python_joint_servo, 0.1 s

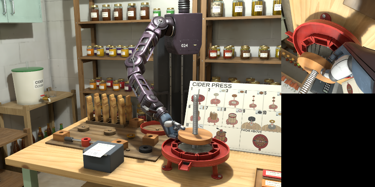R joints 41 41 -61 50 140 -21 94, 639 -276 129, 87 48 10, 9 4 -99, 5, tips 13 30 104, 13 56 105, 6 38 53, -9 36 47, -18 35 43. Torso joints 810. Base. Camera 1653 -746 526, -94 28 -22, 29 96 -2
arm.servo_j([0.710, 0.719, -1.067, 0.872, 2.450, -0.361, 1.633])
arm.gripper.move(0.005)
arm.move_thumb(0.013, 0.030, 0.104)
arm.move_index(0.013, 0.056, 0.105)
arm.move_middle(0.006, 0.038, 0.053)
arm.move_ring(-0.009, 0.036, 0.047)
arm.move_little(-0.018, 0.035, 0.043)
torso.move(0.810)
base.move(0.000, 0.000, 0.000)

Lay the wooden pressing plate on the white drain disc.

arm.servo_j([0.707, 0.718, -1.062, 0.871, 2.452, -0.363, 1.627])
arm.gripper.move(0.004)
arm.move_thumb(0.013, 0.028, 0.103)
arm.move_middle(0.006, 0.037, 0.054)
arm.move_ring(-0.009, 0.036, 0.046)
arm.move_little(-0.018, 0.035, 0.042)
